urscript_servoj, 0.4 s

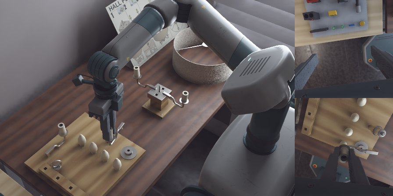R joints 105 19 -100 111 -76 76 76, 498 6 186, -4 7 -100, 23 -97 -8, 21. L joints 8 116 8 118 121 -92 28, 388 489 358, 0 0 -100, 0 -100 0, 128. Torso joints 638. Base. Camera -60 542 1127, 42 -56 -71, -79 -61 0
servoj([1.8347, 0.3269, -1.7465, 1.9368, -1.3260, 1.3321, 1.3281]) # right
rq_move(213) # right
servoj([0.1427, 2.0291, 0.1467, 2.0526, 2.1110, -1.6047, 0.4944]) # left
rq_move(0) # left
set_torso([0.638])
set_base([0.000, 0.000, 0.0000])

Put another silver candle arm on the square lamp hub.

servoj([1.8654, 0.5753, -1.7642, 1.9638, -1.2688, 1.3914, 1.2165]) # right
rq_move(254) # right
servoj([0.1430, 2.0286, 0.1457, 2.0524, 2.1096, -1.6051, 0.4938]) # left
set_base([0.000, 0.000, -0.0002])
